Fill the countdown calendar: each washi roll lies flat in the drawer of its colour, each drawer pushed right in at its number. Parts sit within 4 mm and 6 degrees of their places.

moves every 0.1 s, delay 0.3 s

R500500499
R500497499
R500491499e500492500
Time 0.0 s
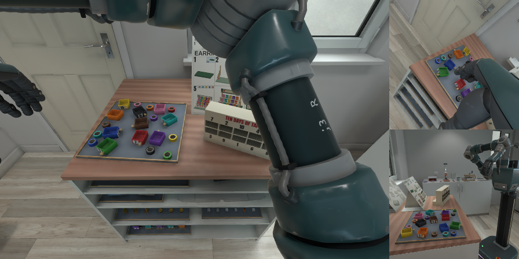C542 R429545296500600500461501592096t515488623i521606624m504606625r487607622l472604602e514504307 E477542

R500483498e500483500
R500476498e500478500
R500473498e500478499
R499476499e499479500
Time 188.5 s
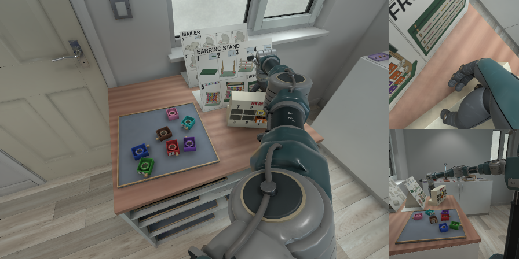C548 R572635415458587475584548527040t515519624i524574625m506574625r490541566l479539559e559565337 E450548

hold
R499499495
R499499494
R500498492
R500498490
R499499489
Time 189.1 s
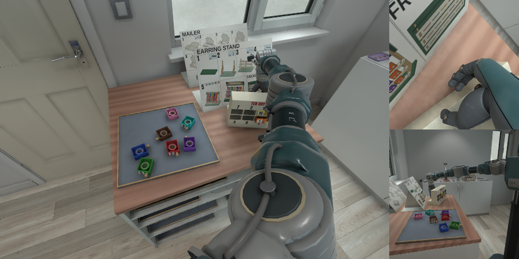C548 R572635414458587475584548527040t515519624i524574625m506574625r490541566l479539559e561565336 E450548

R499499489
R499499489
R499499488
R499500486m498498500
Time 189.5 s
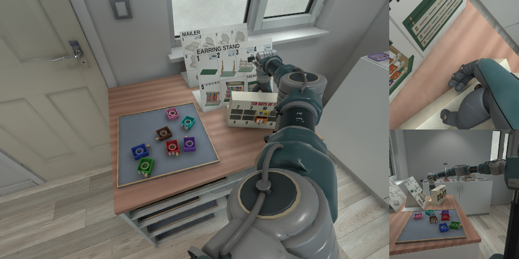C548 R572635412458587476584548527040t515519624i524574625m506575625r490541566l479539559e567563334 E450548

R499500486499500500500m498497500
R499500486m497496500
R499500488m497496500
R499500488m497495499
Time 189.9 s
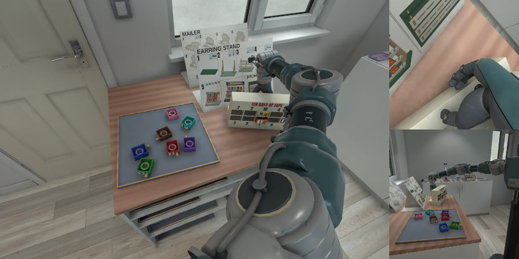C548 R572635409458588476584547528042t515519624i524574625m508577625r490541566l479539559e572559330 E450548

R499500488
R499500488m498495499
R499500488m498494499
R499499488
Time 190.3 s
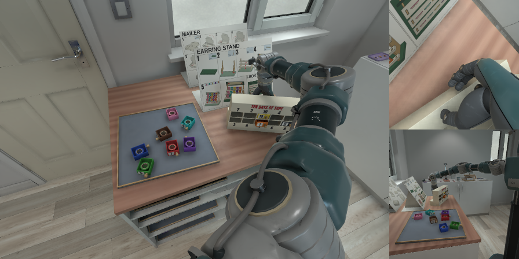C548 R572635405458588476584547528041t515519624i524574625m506576626r490541566l479539559e576556328 E450548

R500499490
R500497495m499494499
R500496500t500497500i500503500m499498499
R500495503t500495500i500505500m500501499
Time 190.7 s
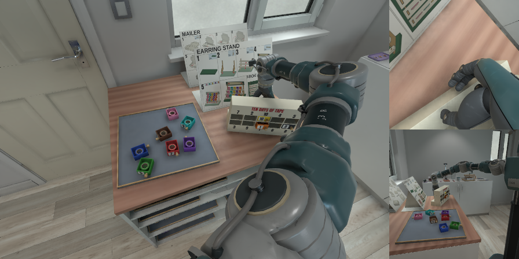C548 R571635402458588476584548528041t515519624i524574625m506575626r490541566l479539559e579553326 E450548

R500496503m500504499
R500498502m501505500
Ri500501500m501504501
hold
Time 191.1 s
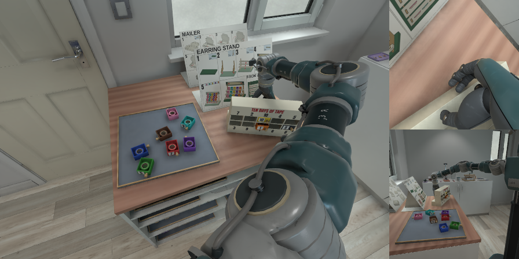C548 R571634402458587475584548527044t515517624i524577625m505573625r490541566l479539559e578553326 E450548

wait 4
R501498498
hold
hold
hold
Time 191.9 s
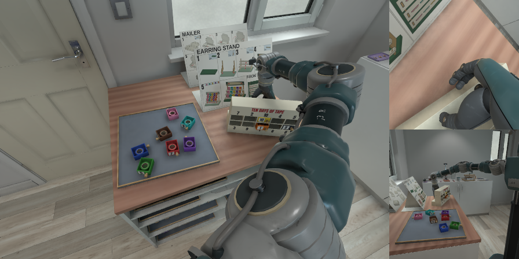C548 R571634403458587475584548527050t515514624i524579625m506579626r490541566l479539559e578554327 E450548

R499494498t500495500i500505500m500505500
R500487499t500489500i500511500m500511500
R500476499t500485500i500515500m500515500
R500468499500501500500
R500459498500504500500
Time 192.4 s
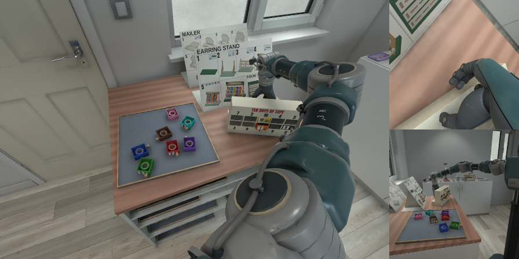C548 R572633403458587475584548527052t515513624i524580625m506580626r490541566l479539559e578554327 E450548

R500455496500509500500
R499451494499514499500i500501500
R499451492499517499500
R499457490500518500500
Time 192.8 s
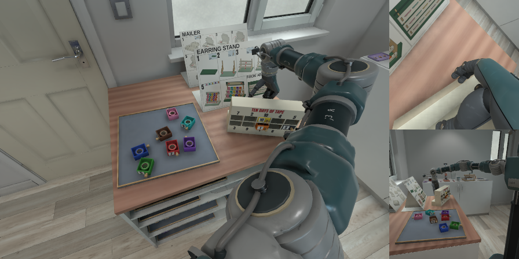C548 R572620404458587477584548525081t515499625i524595625m506595626r490541566l479539559e580551325 E450548

R499467488501518501500
R500480485502519503500
R500490483502519504500
R501496482503518504500
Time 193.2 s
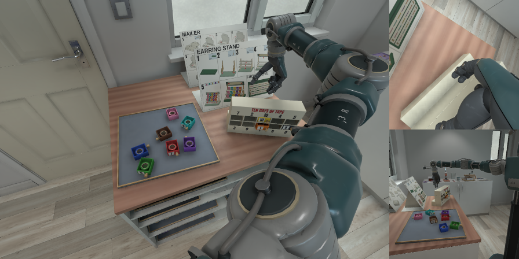C548 R571601402454588486588546505082t515498624i524596625m506595626r490541566l479539559e582547323 E450548

R500498482503518504500e515493481
R499498481503518504500e514493482
R499498481503518504500e513491481
R500498481503518504500e513492479
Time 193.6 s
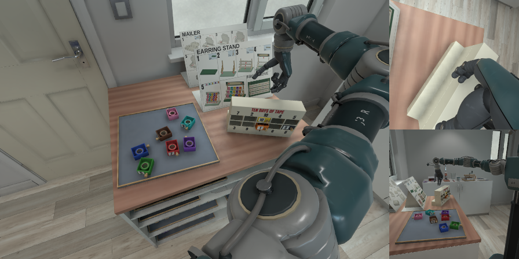C548 R571595397449586503585550483082t515498624i524596625m506595626r490541566l479539559e588542316 E450548

R500498481503518504500
R499498482503518504500
R499499482503519504500
R498498482503519505500
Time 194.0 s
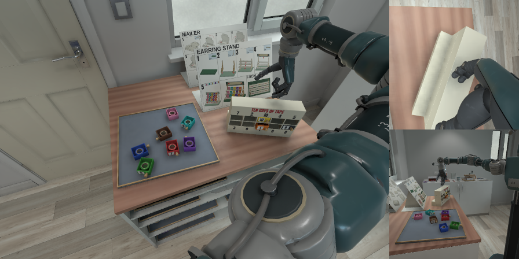C548 R571595390448583521574556464082t515498624i524596625m506595626r490541566l479539559e595538307 E450548

R498499482503518504500
R498500483504517504500
R498503484504518504500
R498506486506518503500
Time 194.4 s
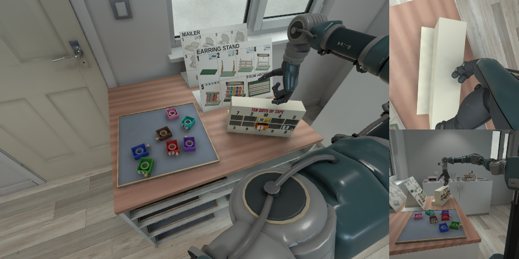C548 R571594383451578539559562448082t515498624i524596625m506595626r490541566l479539559e600535297 E450548

R497509488507517502500
R497512489507517502500e506501483
R497513489507517502500
R496513490508517502500
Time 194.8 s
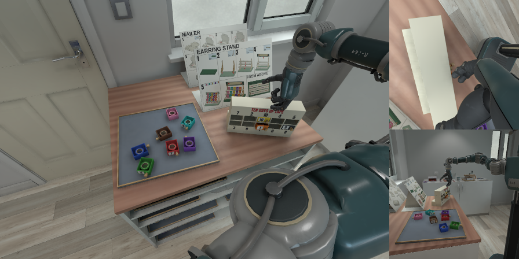C548 R571595378460573556540569440082t515498624i524596625m506595626r490541566l479539559e603532288 E450548

R496513490508517502500
R496514490508517502500
R496514490508517502500
R496515493507517501500e501501499
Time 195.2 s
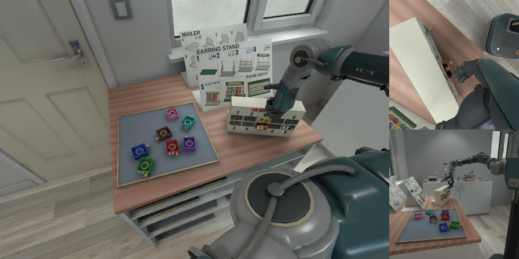C548 R570600374474564572523577440082t515498624i524596625m506595626r490541566l479539559e605531281 E450548

R497517496507517501500
R497520501507515501500
R497520504507513500500
R498516504505510500500
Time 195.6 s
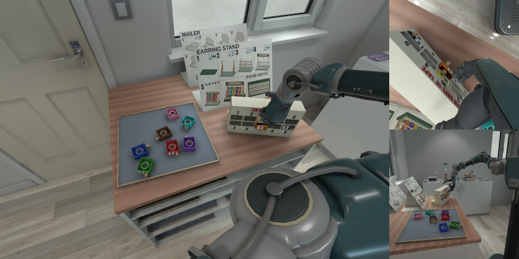C548 R570606371492555583507584446082t515498624i524596625m506595626r490541566l479539559e605530278 E450548

R498510503504507500500
R499504501
R498501499
hold
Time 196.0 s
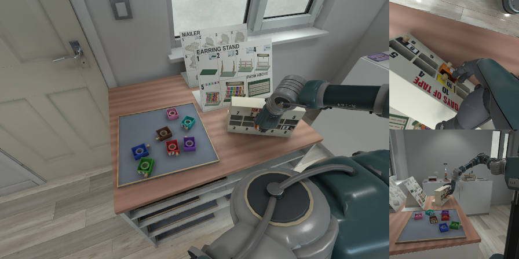C548 R570614373508547588497588454082t515498624i524596625m506595626r490541566l479539559e605533282 E450548

hold
hold
hold
R499500500
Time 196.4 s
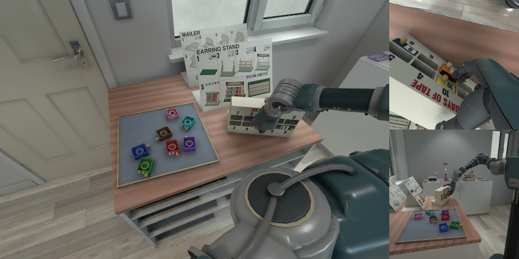C548 R570615373510545589496589455082t515498624i524596625m506595626r490541566l479539559e605534283 E450548

hold
R499500500
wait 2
R499498498t500496500i500504500m500505500
R499496497
R499493495498501500500
R498490493495501501500
R498488493490500501500
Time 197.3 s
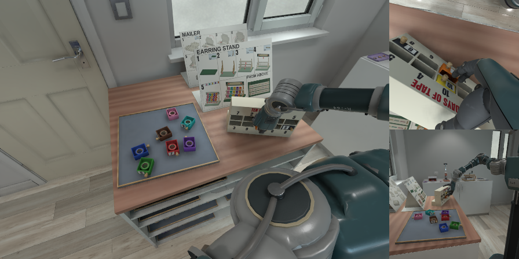C548 R570614373510545589496589455088t515496624i524598625m506598626r490541566l479539559e605534283 E450548

R499487494486500502500
R498488494483500502500
R498488494483500502500
R498489494483500502500
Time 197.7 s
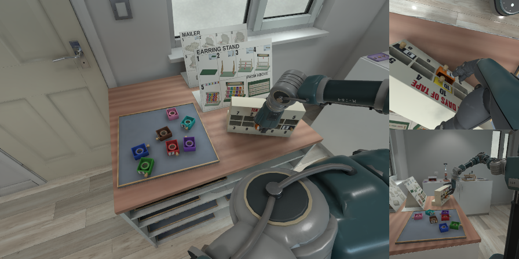C548 R570611370510554584494584446091t515494624i524600625m506600626r490541566l479539559e605531282 E450548

R498489495484500502500
R498491496488500501500
R498494497492500501500
hold
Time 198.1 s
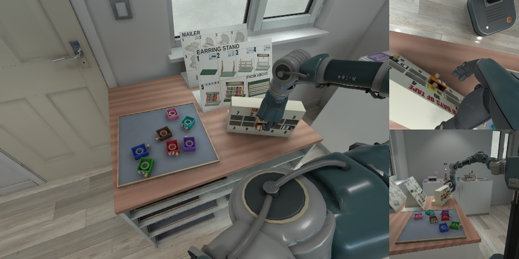C548 R569607367508573568492568427091t515494624i524600625m506600626r490541566l479539559e603529286 E450548

R499499499
hold
hold
Rm500499500
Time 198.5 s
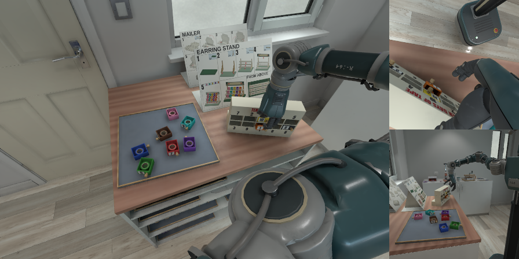C548 R569605366507580560491560421091t515494624i524600625m506600626r490541566l479539559e602529289 E450548

Rt500498500i497502500m499483497
Rt500496499i494504499m499458483
Rt500495499i493505499m500450461
Rt500496499i494504499m501466456
Ri497502499m501487469
Ri499500500
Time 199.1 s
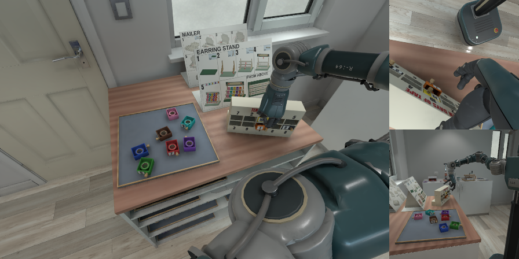C548 R569605366507580560491560421079t515491624i519603625m505567615r490541566l479539559e602529289 E450548

Rm500499496
hold
R499500499499499499500t500505501i500494501m500500499
R500501499498496498500t500511501i500489501
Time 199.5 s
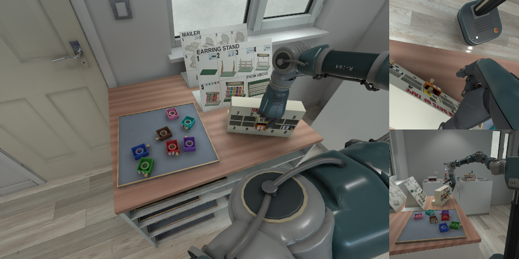C548 R569605366507580560491560421071t515488623i515604624m506544576r490541566l479539559e602530289 E450548

R501504499497493497500t500512501i500489501
R501506499495489495500t500512500i500488500e498505509
R501508499494486493500t500512500i500487500
R501508500494484492500t500512500i500488500
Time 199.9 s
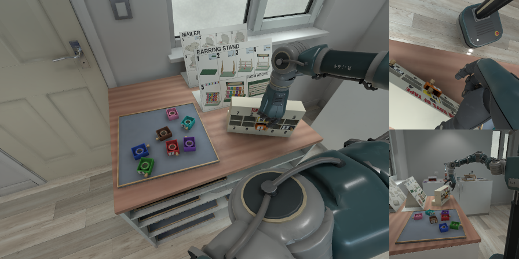C548 R569605366506581559495559420059t515496624i515596625m506544574r490541566l479539559e602529290 E450548

R501508499494484492500t500512500i500488500
R502508498494484491500t500511500i500488500
R502509498495484490500t500509500i500488500
R501509499496484490500t500509500i500495500
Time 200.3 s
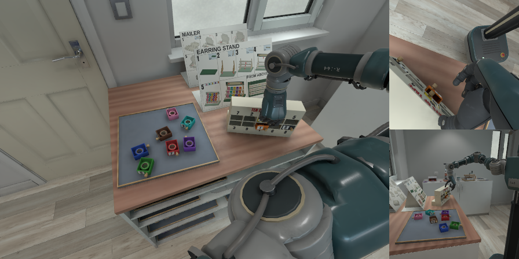C548 R570609366503585553517552416036t515511624i515581625m506544574r490541566l479539559e600530294 E450548

R501509499496484490500t500508500i500495500
R501509498497484490500t501507498i501490498m500500499
R501509497498485490500t500501500i500498500m501500500
R501510497498485489500t500503499i500497499m501500500
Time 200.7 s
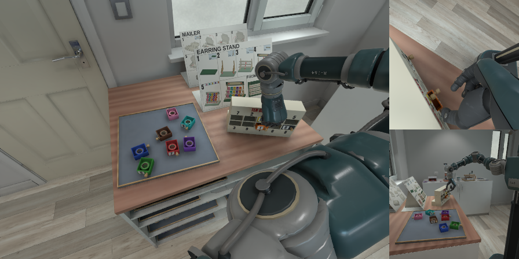C548 R571613365503588547543541420019t515523625i515569625m506544574r490541566l479539559e598530299 E450548

R501510498499484489500t501514497i501489497m500500498r500500498l500501498
R501510498500484489500t499500500i499500500m499500500r500500501l501500500e496503508
R501510497501485489500t500505499i500495499m499500499r500500499l501500499
R501510497501485489500t500493502i499508502m500500502r500500501l500500501
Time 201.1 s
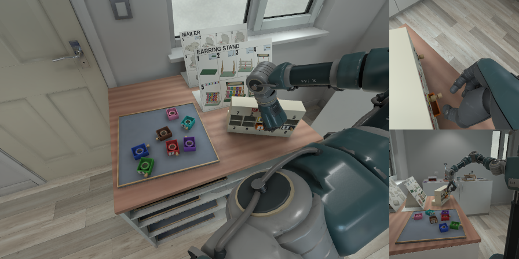C548 R572617364506589545566530431010t515528624i516563624m507544574r490541566l479539559e595529303 E450548

R501510497502485489500t500495501m500500501
R502510497503484489500l500500501
R502511497504484490500
R502511497505485490500
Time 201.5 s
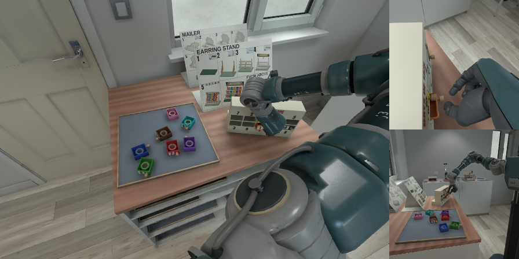C548 R573622364509588547584519449007t515531624i516562624m506544574r490540565l479539559e593530306 E450548

R502511497506485490500
R502511496507485491500
R502510496506487492500
R501507497505490494500
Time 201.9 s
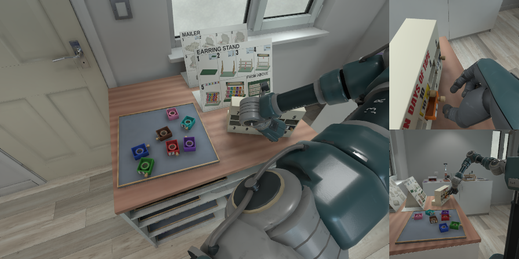C548 R574626363510583555595508470012t515527624i515565625m506544574r490540566l479539560e591529309 E450548

R500504498503494497500
hold
R500500499
hold
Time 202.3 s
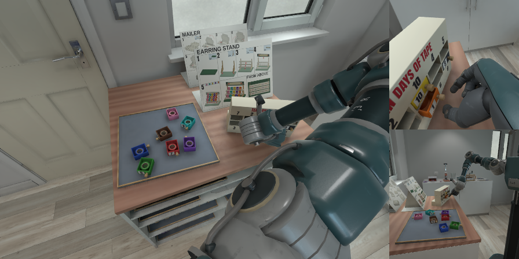C548 R575630362508577563599500488012t515527624i515565625m506544574r490540566l479539560e589531312 E450548

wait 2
R499500500
R500500502
R500501505
R500502507
R500503507
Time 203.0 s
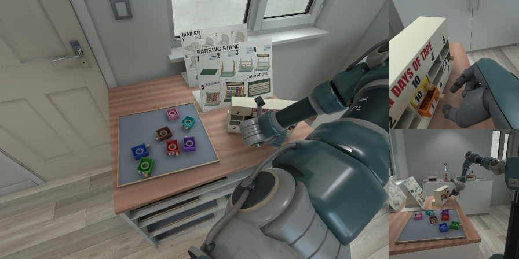C548 R575630362507577563599500488012t515527624i515565625m506544574r490540566l479539560e589531312 E450548

R500503507t500502500i500498500
R500502505t500504500i500496500
R500501503i500496500
Rt500503500i500496500
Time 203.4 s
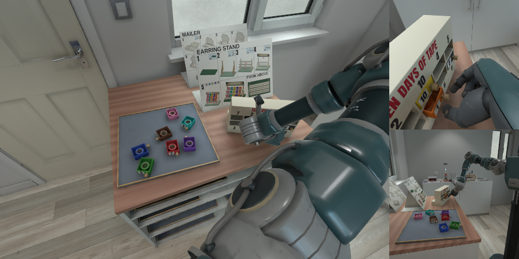C548 R575631365507577563599500488012t515527624i515565625m506544574r490540566l479539560e589532313 E450548

Rt500503500i500496500
Ri500495500
Rt500503500i500500499
Rt500503501i500501500
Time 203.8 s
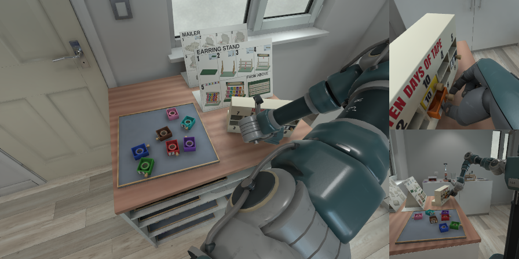C548 R575632367507577563599500488007t515531624i516561625m506544574r490540566l479539560e589533313 E450548

Rt500503501
Rt500504500
Rt500506500
Rt500507498i501493498
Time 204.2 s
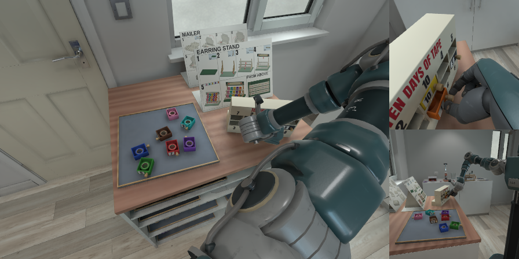C548 R575632367507577563599500488003t515534624i516560625m506544574r490540566l479539560e588533313 E450548

Rt501517493i503483493m500500497r500500498l500500498
Rt503526487i505474488r500500497l501500497
Rt503528487i505473488m500500497r500500497
R500499498t503527487i505475488m500500497r500500497l501501497
R499499496m500500497r500500497
R499499495i505475488m500500497r500500497l500500498
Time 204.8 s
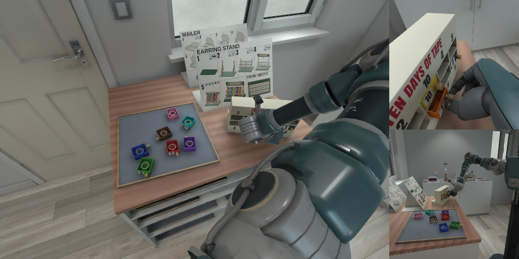C548 R575632367507577563599500488000t515538624i516558625m506544572r490540564l479539558e589533313 E450548

R499499493m500500497r500500497l500500498
R500499492
R500499492m500500497r500501497l500501498
R499499492
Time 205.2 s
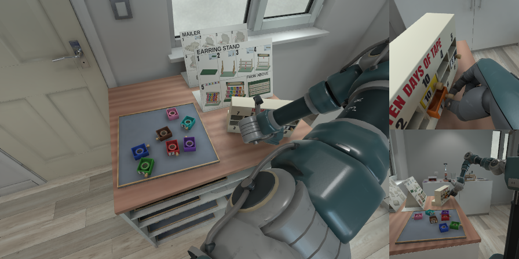C548 R575632367507577563599500488000t516538624i516558625m506544569r490540560l479540555e589533313 E450548

R499499492m500500497l500501498
R500499492
R500499492m500501498r499501499l500501499
R499500492
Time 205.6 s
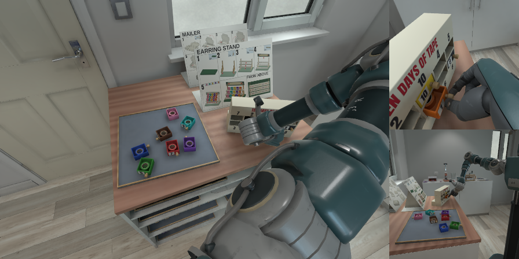C548 R575632365507577563599500488000t516538624i516558625m506544565r490541557l479540552e589532313 E450548

R499500492
R499500491
R500499491
R500499492
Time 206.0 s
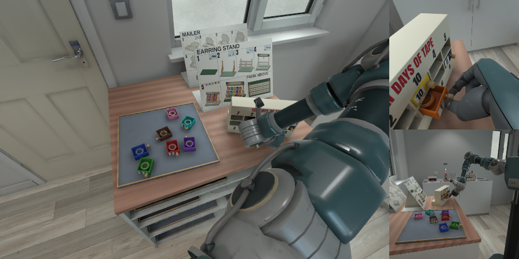C548 R575632363507577564599500488000t516538624i516558625m506545563r490542556l478542551e589532313 E450548

R499499492
R499500492
R499500492
R499500493
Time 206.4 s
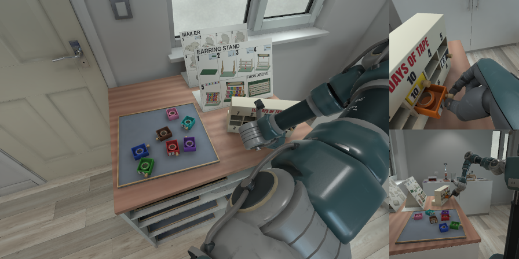C548 R575632361507577564599500488000t516538624i516558625m506545563r490542556l478542551e589532313 E450548

R499499494e502502498
R500499495
hold
R500500496
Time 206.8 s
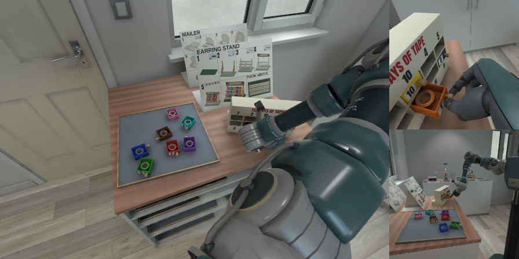C548 R574632359507577563599500488000t516538624i516558625m506545563r490542556l478542551e589531313 E450548

hold
hold
Rt501520492i503480492r500501500
Rt500507498i501493498
